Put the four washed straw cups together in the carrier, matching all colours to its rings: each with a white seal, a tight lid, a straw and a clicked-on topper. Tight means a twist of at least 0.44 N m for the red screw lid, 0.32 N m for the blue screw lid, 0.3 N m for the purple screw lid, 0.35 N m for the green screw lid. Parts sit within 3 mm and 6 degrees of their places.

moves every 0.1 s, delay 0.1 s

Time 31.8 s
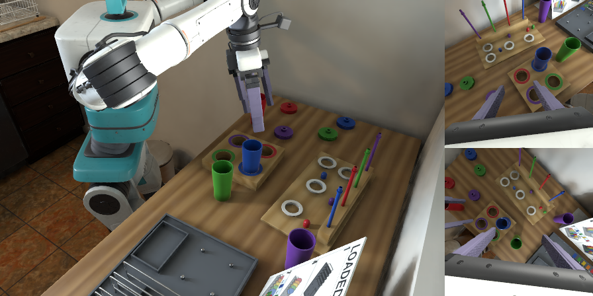C538 R518613427518598502506501400128e458558365 L526646485527586457415500447080e485578582

B500500541
R500500499 B500500527
L500500499 B500500512
R499500498 L500500498
hold
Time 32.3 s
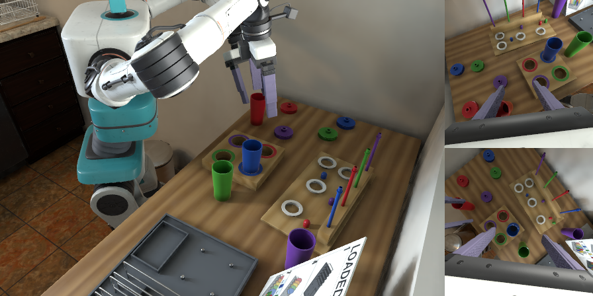C538 R523613439518598504517501401128e474558372 L525646498531586460422500438080e471578592

hold
hold
R502501494 L501501506502501501500
R504503484 L503503513504501503500
R508506471 L506505525507502505500
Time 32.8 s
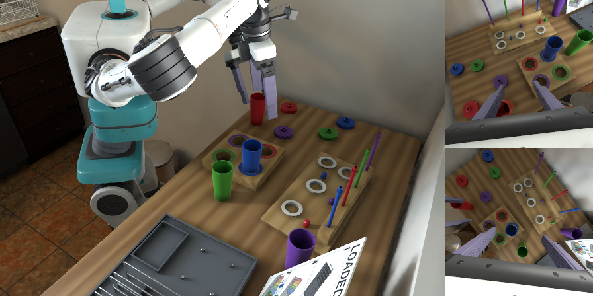C538 R524613436518598504517501401128e473559371 L526646499530587462421500439080e471578591

R511508461 L508507534509504507500
R513510455499500500500 L508507537510504507500
R514510454 L507506534509503507500
R513509454e486516486 L505505525507502505500
R512508458 L503503515505502503500
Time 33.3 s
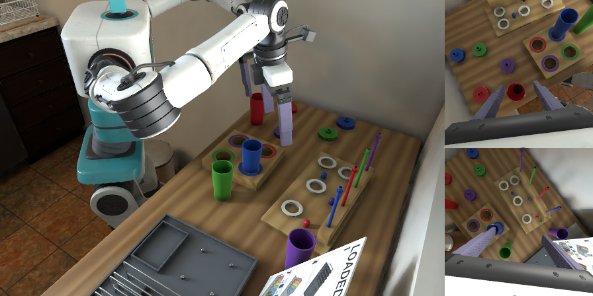C538 R530618414518598504517501402128e467570362 L530649517517595474418499443080e471578592

R509506469 L502502508503501502500
R506504480 L502501505
R503502491 L501501503501500500500
hold
R500500500
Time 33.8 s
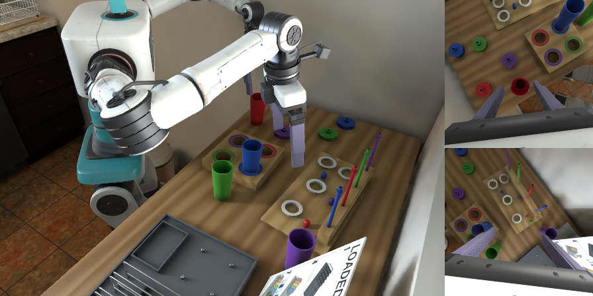C538 R534620402518598504517501402128e463575358 L531650520514596478417500445080e471579591

hold
hold
L499508499
L499516498
R500500500 L499523499
L500525499
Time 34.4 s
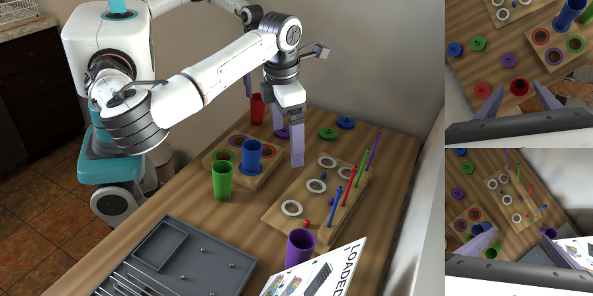C538 R534620402518598503517500401128e463575358 L530653520514596478417500444080e472580591

L500520499e502505499
L500511500
hold
hold
L500500500
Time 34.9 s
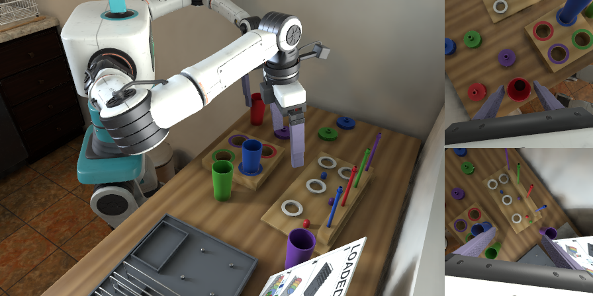C538 R534620402518598503517500401128e462575358 L530662520515596478417500444080e473583591

L500500500500500500460
L500500500500500500460
L500500500500500500460
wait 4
L500500500500500500460
L500500500500500500490
L500500500500500500490
L500497500500500500490
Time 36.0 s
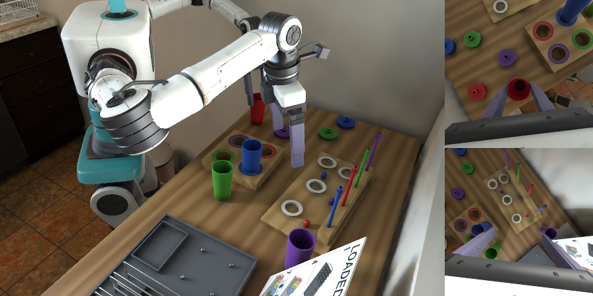C538 R534620402518598503517500401128e462575358 L530662520515596478417500444059e473583591

L500492500
L500484500
L500478500
L500478500
L500486500
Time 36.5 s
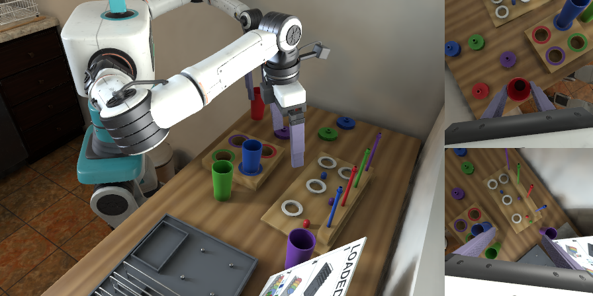C538 R534620402518598503517500401128e463575358 L530654519515596478417500444059e472580591

L500494500
L501498500
hold
hold
hold
L500497492
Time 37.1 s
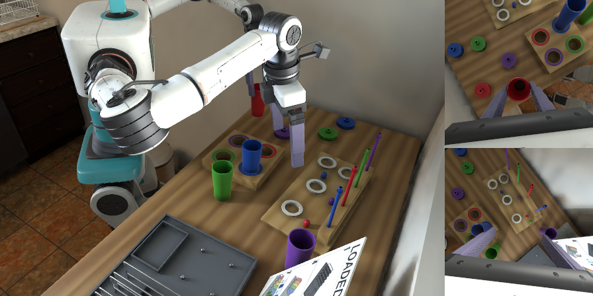C538 R534620402518598503517500401128e463575358 L530652520515596478417500444059e472579591

L500493482500501500500
L501488469500502500500
L502485457500503500500
L503486450500503500500
L503489447500503500500
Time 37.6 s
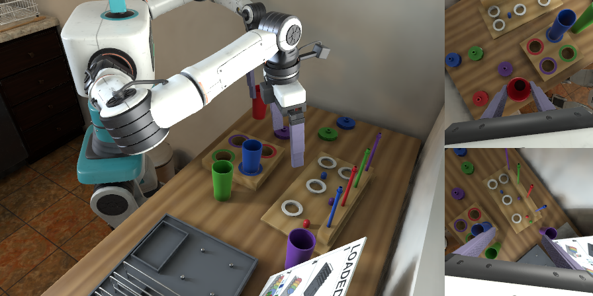C538 R534620402518598503517500401128e463575358 L531647507514596478415500447059e477576582

L502496447500503499500e516495456
L502503447500503499500e514499455
L502509448499503499500e513506455
L502511451499504500500e510510457
L502510463e506508466
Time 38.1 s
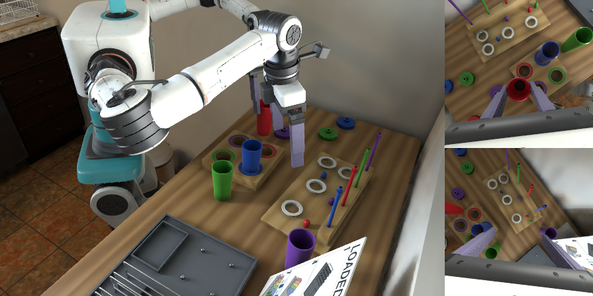C538 R534620402518598503517500401128e463575358 L532646478512597477412500452059e485576558

L502507476499501499500
L501505486499501499500
L501503492
L500501496
hold
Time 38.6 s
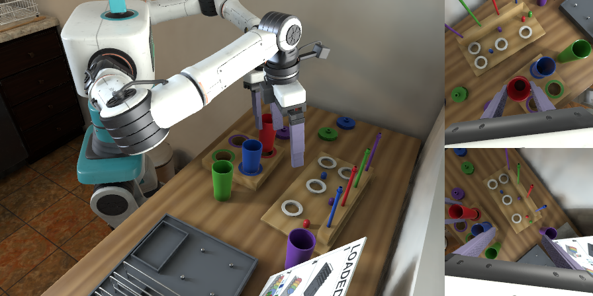C538 R534620402518598503517500401128e463575358 L533650465511596476411499455059e487579546

hold
hold
hold
L501503501
L501506502
L500507502
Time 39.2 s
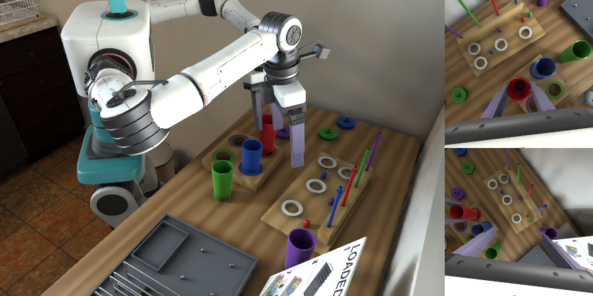C538 R534620402518598503517500401128e463575358 L533651465512596476411500455059e487579546

L500506501
L500507500
L500509500
L500512500
L500514500
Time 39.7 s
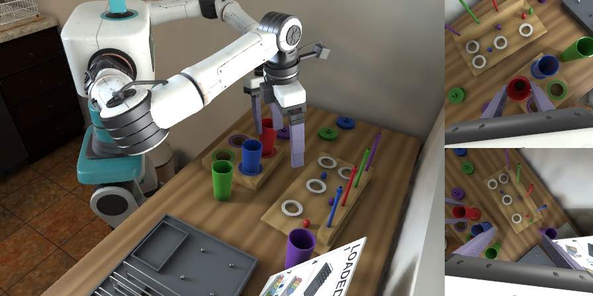C538 R534620402518598503517500401128e463575358 L533655465512596476411500455059e488581546

L500512500
L500508500
hold
hold
hold
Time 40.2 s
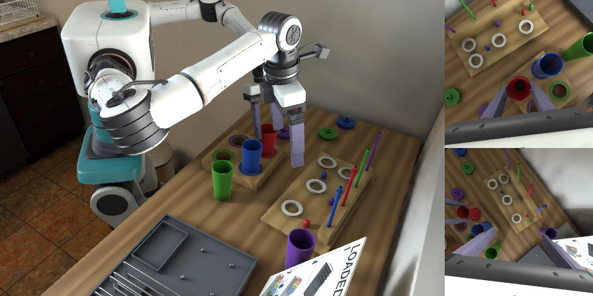C538 R534620402518598503517500401128e463575358 L533660465512596476411500455059e488584546

L500502501501500500521
hold
hold
hold
hold
hold
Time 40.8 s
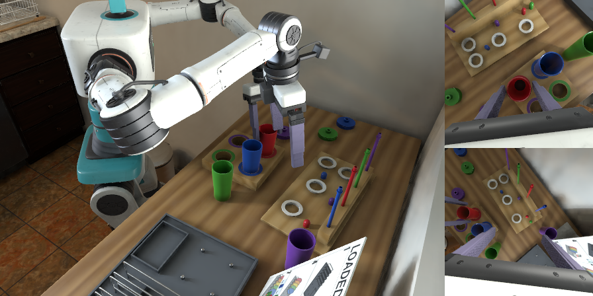C538 R534620402518598503517500401128e463575358 L533660465512597477411500455080e488584546

hold
hold
R501504494500500501460 L500491500
R502510487499499502460 L500480500
R504519476499498503460 L500465501
R506525467499498504460 L500455505
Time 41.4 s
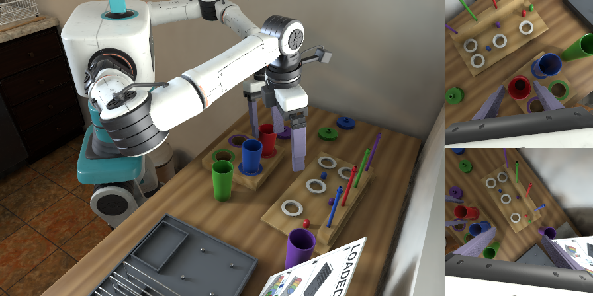C538 R534622399516599503518500402127e462576357 L533656465512597477411500455080e488582546

R506529462499498505475 L500458520
R506530461499498505500 L499470537
R507531461498498504500 L499483550
R507530461498497504500 L500493555
R507528462498497505500 L499499556
